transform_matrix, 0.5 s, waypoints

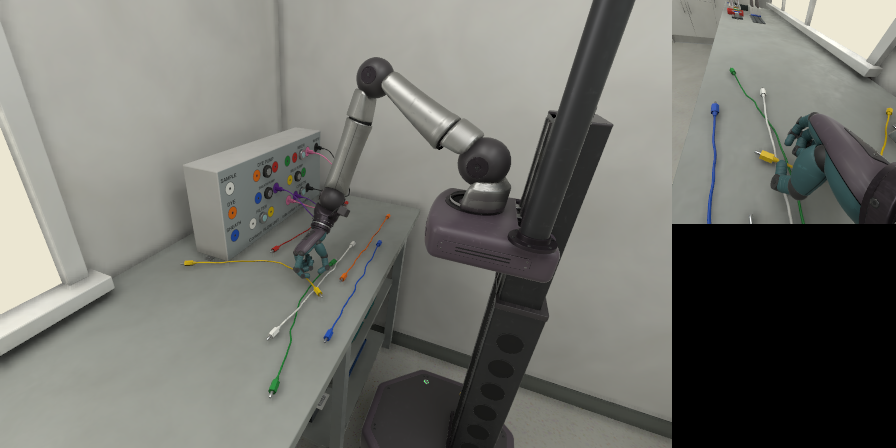R 429 149 881, -36 25 -90, 57 82 0, 13, tips 17 27 106, 17 67 107, 7 44 75, -10 40 66, -21 39 59. Base. Camera 74 862 1455, 34 -82 -45, -92 -40 4
matrix: -0.740 0.570 -0.357 0.429 0.514 0.821 0.248 0.149 0.435 0.000 -0.901 0.881; gripper: 0.013; thumb: 0.017 0.027 0.106; index: 0.017 0.067 0.107; middle: 0.007 0.044 0.075; ring: -0.010 0.040 0.066; little: -0.021 0.039 0.059
base: 0.000 0.000 0.000

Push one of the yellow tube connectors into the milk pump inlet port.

matrix: -0.729 0.587 -0.352 0.419 0.529 0.809 0.254 0.157 0.434 -0.001 -0.901 0.858; gripper: 0.014; thumb: 0.018 0.027 0.106; index: 0.017 0.068 0.108; ring: -0.010 0.041 0.066; little: -0.021 0.039 0.060
